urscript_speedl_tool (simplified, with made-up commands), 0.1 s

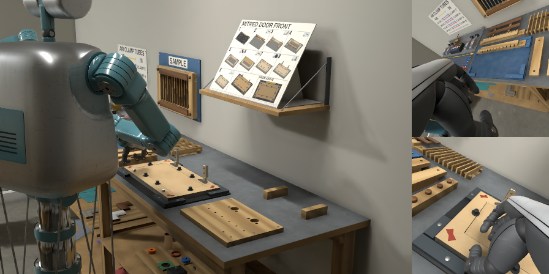R -284 616 1958, -19 93 30, 81 -2 58, 14, tips 17 26 107, 18 68 108, 6 43 74. L -616 340 2057, 0 100 0, -17 0 -99, 21, tips 16 -22 106, 17 -72 108, 7 -44 74. Base. Camera 656, 0 25 97, 100 0 0

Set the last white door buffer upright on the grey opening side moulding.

right: speedl(in_tool([-0.020, -0.005, 0.005, -0.04, 0.97, 0.19]), a=5)
right: rq_move(218)
right: set_thumb([0.000, 0.000, 0.000])
right: set_index([0.000, 0.000, 0.000])
right: set_middle([0.000, 0.000, 0.000])
left: speedl(in_tool([0.000, 0.000, 0.000, 0.00, 0.00, 0.00]), a=5)
left: rq_move(200)
left: set_thumb([0.000, 0.000, 0.000])
left: set_index([0.000, 0.000, 0.000])
left: set_middle([0.000, 0.000, 0.000])
set_base([0.000, 0.000, 0.00])
